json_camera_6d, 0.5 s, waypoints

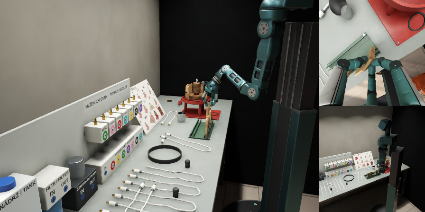R 333 -9 1740, -9 93 36, 99 6 11, 6, tips 0 -19 152, 6 4 148, -6 4 148. Base. Camera 637, -1 -96 -29
{"arm": {"position": [0.333, -0.009, 1.740], "rotation": [-0.080, -0.363, 0.928, 0.992, 0.059, 0.109], "gripper": 0.006, "thumb": [0.000, -0.019, 0.152], "index": [0.006, 0.004, 0.148], "middle": [-0.006, 0.004, 0.148]}, "base": [0.000, 0.000, 0.000]}

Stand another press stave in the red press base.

{"arm": {"position": [0.267, -0.026, 1.801], "rotation": [-0.798, -0.326, 0.508, 0.596, -0.298, 0.745], "gripper": 0.000, "thumb": [0.000, 0.003, 0.140], "index": [-0.010, -0.006, 0.136], "middle": [0.010, -0.005, 0.136]}, "base": [0.000, 0.000, 0.000]}
